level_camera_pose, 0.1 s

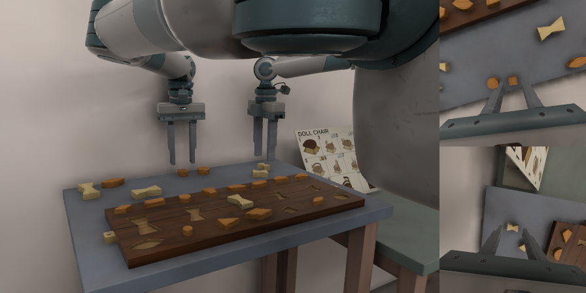R 139 269 1019, 1 100 0, 48 -1 -87, 55. L -108 269 956, 0 100 0, -95 0 -32, 46. Base. Camera 318, 0 23 97, 100 0 0
R535567505501600500548499413055 L473567489500600500405500468046 B500500500

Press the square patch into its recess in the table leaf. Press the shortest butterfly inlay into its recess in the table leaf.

hold
